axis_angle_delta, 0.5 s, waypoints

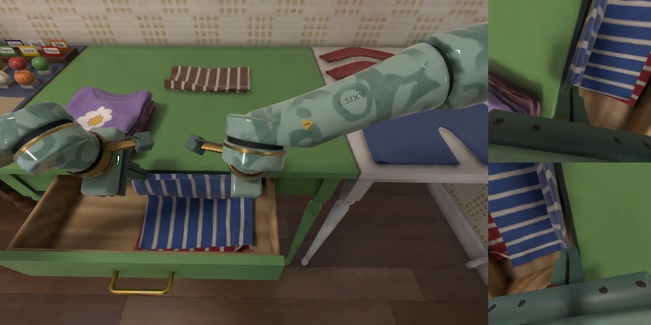R 507 8 814, 41 10 -91, 91 -1 41, 2. L 510 222 816, 41 -11 -91, -91 -3 -41, 2. Base. Head 0 50. Camera 222 0 1200, 64 0 -77, 0 -100 0

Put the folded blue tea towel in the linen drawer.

right position: -4.5 0.0 -4.7; rotation: -0.11 0.99 0.03 7.1; gripper: 0.1
left position: -4.4 0.1 -4.8; rotation: 0.11 0.99 -0.02 7.0; gripper: 0.2
base: 0.0 0.0 0.0
